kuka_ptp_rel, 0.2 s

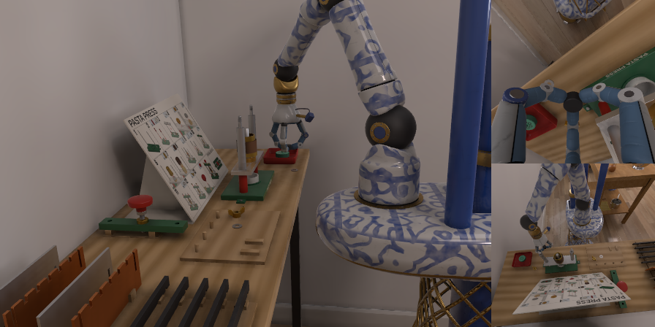R joints 33 20 -20 114 9 47 -81, 324 -311 885, 1 -1 -100, 92 39 1, 21, tips 0 -18 131, 16 9 131, -16 9 132. Torso joints 461. Base. Camera 207 1108 1273, 17 -94 -29, -99 -16 -5

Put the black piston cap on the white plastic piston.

PTP_REL {A1 -3.66, A2 -6.65, A3 1.31, A4 1.69, A5 -4.05, A6 3.82, A7 -0.28}
GRIP(5.9)
